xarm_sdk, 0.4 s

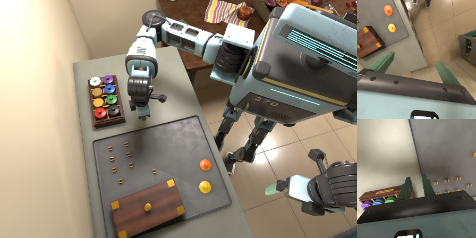R 282 -519 127, 0 -1 -100, 81 58 0, 28. L 480 20 358, 0 -1 -100, 0 100 -1, 110. Base. Camera 657 -293 946, -45 -8 -89, -32 94 8
right.set_servo_cartesian([282.0, -518.7, 127.2, -179.9, 0.5, 125.4])
right.set_gripper_position(215)
left.set_servo_cartesian([479.8, 20.3, 357.5, -179.7, 0.3, -179.9])
left.set_gripper_position(850)
base.move(0.0, 0.0, 0.0)

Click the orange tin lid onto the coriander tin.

right.set_servo_cartesian([306.5, -421.4, 126.1, -180.0, 0.1, 125.4])
left.set_servo_cartesian([480.2, 20.4, 355.9, -179.7, 0.1, -179.8])
